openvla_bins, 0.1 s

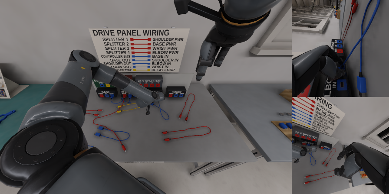R 169 -77 297, 0 72 69, 49 -60 63, 16, tips 17 24 124, 26 69 125, 6 44 75, -13 40 67. L 103 4 782, 7 -6 100, -96 25 9, 2, tips 16 -31 123, 24 -56 124, 6 -44 67, -13 -41 59. Base. Head 30 44. Camera 596, 0 -72 -70

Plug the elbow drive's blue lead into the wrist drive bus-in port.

128 128 128 128 128 128 43 128 128 128 128 128 128 128 128 128 128 128 128 128 126 130 128 128 128 0 130 124 124 128 132 123 128 128 128 128 128 128 128 128 128 128 128
